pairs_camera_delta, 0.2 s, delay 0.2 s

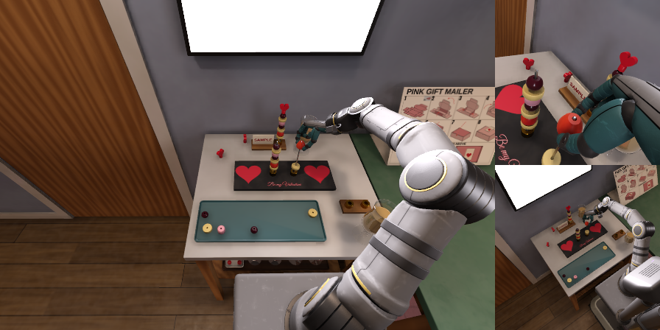R 180 -69 745, -37 74 57, -46 -67 57, 14, tips 13 21 104, 13 57 105, 6 38 54. Base. Head -1 50. Camera 696, 0 -65 -76

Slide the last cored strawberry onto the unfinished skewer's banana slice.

position x=+0 y=+46 z=+54 grip=-14 thumb thumb_x=+1 thumb_y=+7 thumb_z=-1 index index_x=+1 index_y=-7 index_z=-2 middle middle_x=+0 middle_y=+0 middle_z=+0 | base forward=+0 left=+0 turn_left=+0.0
